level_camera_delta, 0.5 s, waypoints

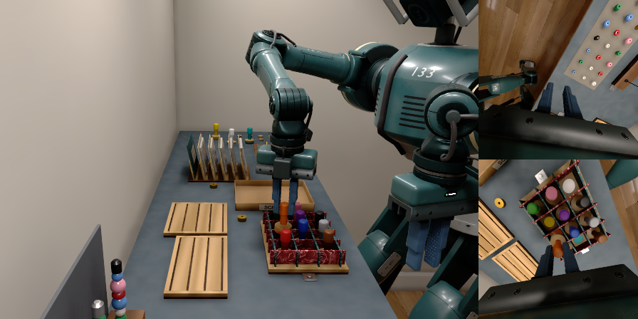R 98 363 787, 1 100 1, 95 -1 -31, 19. L 263 314 523, -1 100 0, -95 -1 -31, 20. Base. Camera 466, 1 32 95, 100 -2 0

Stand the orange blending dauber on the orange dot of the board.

R499516499501500500494 L500500500 B500500500
